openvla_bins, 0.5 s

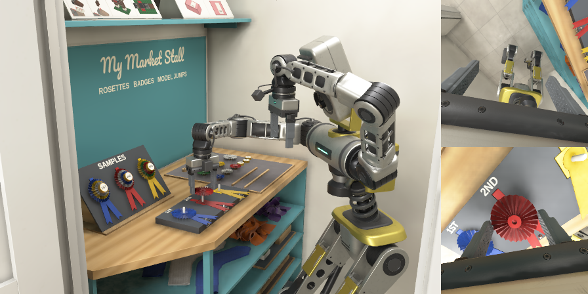R -64 149 1654, 0 96 28, 85 -15 50, 74. L 177 -25 1334, 0 96 28, -24 -27 93, 110. Base. Camera 1533, 0 -96 -27

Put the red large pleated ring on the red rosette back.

128 139 131 128 128 128 171 128 128 128 128 128 128 255 128 128 128
